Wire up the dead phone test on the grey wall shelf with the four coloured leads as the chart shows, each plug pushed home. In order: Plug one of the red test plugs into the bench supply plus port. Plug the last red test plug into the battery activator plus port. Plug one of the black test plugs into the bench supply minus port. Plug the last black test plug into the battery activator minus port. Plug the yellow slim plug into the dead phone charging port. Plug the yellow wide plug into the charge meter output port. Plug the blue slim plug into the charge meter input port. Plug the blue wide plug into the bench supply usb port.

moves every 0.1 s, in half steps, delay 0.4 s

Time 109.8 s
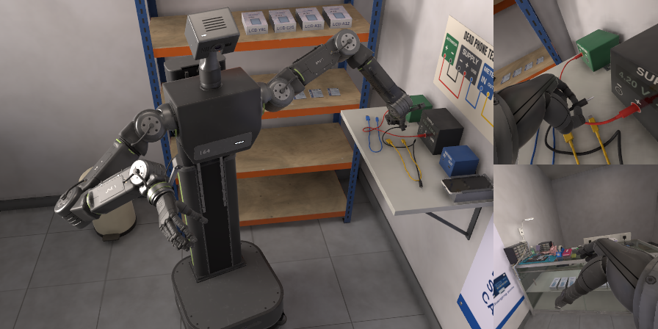C536 R465678434579552469484470406081t513490603i518589604m503590605r489590602l476588586e373704485 L643739627533594499509495401001t515471590i516454592m506462553r491465547l482465543e575649623

L532508505
hold
L508498501
hold
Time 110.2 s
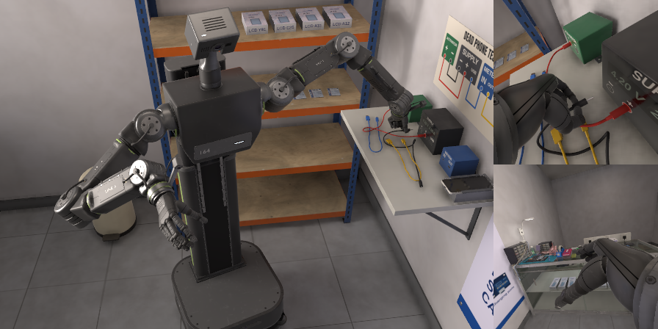C536 R465677434579552469484470406081t513490603i518589604m503590605r489590602l476588586e373704485 L647744628533593481506478403001t515471590i516454592m506462553r491465547l482465543e575653624

hold
hold
hold
hold
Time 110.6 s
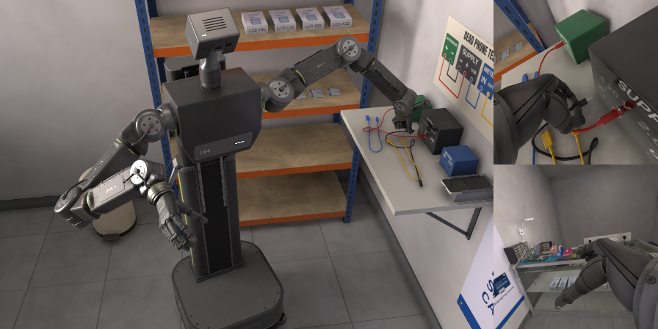C536 R465678434579552469484470406081t513490603i518589604m503590605r489590602l476588586e373704485 L651745628533592479506476403001t515471590i516454592m506462553r491465547l482465543e577656623

hold
hold
hold
hold
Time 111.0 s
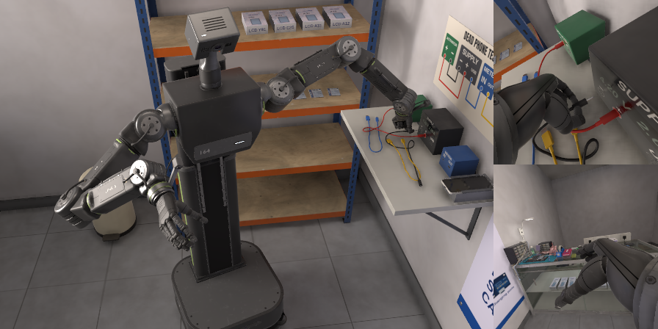C536 R465678434579552469483470406081t513490603i518589604m503590605r489590602l476588586e373704485 L651745628533592479505476403001t515471590i516454592m506462553r491465547l482465543e577656623

hold
hold
hold
hold
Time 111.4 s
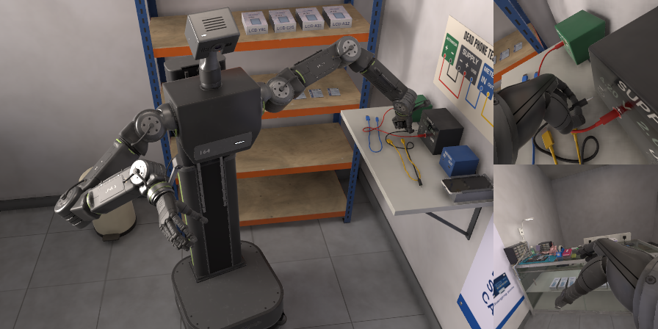C536 R465678434579552469483470406081t513490603i518589604m503590605r489590602l476588586e373704485 L651745628533592479505476403001t515471590i516454592m506462553r491465547l482465543e577656623

L507498502500498500500
L515498503498498501500
L520498502
L517500502499498498500
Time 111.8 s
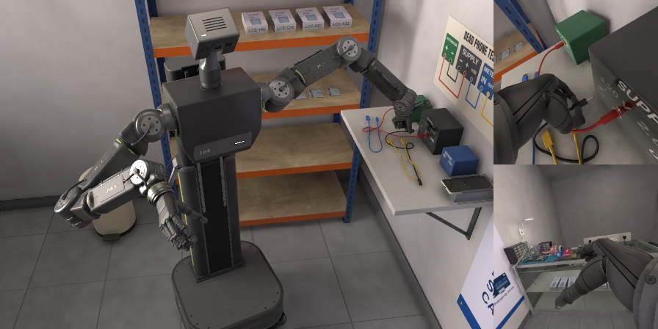C536 R465678434579552469483470406081t513490603i518589604m503590605r489590602l476588586e373704485 L651745628533592479506476403001t515471590i516454592m506462553r491465547l482465543e577656623

L514498502
L511498504
Lt501490496i502510494r500499500
hold
